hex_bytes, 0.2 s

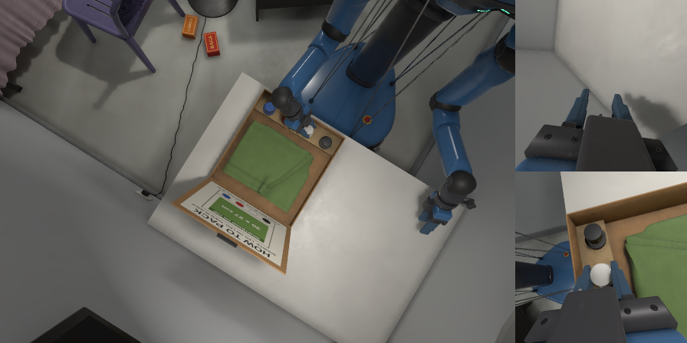R 193 1376 223, 50 80 -34, -57 0 -82, 35. L 567 1262 -116, -15 78 -61, 20 63 75, 44. Base. Camera 1445, 0 100 5, 100 0 0

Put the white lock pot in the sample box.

7E17F881C800800800A9B800800800800800800891800800800
